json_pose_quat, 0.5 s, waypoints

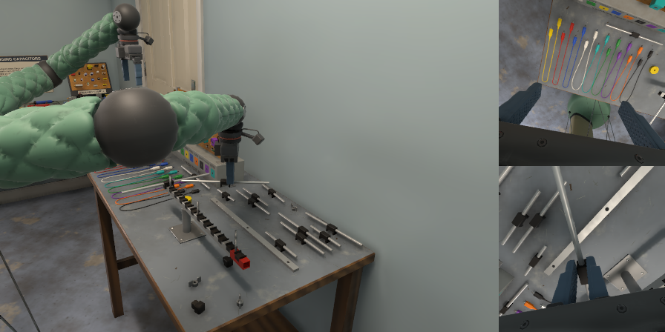R 801 142 136, 1 0 -100, -19 -98 0, 15. L 491 536 368, 0 0 -100, 47 -88 0, 110. Camera 674 -834 577, 17 91 -38, 98 -17 3
{"right": {"position": [0.801, 0.142, 0.136], "rotation": [0.002, -0.995, 0.095, -0.006], "gripper": 0.015}, "left": {"position": [0.491, 0.536, 0.368], "rotation": [0.001, -0.971, -0.240, 0.000], "gripper": 0.110}}

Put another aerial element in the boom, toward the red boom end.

{"right": {"position": [0.676, 0.157, 0.147], "rotation": [0.000, -0.985, -0.175, -0.003], "gripper": 0.000}, "left": {"position": [0.491, 0.535, 0.368]}}
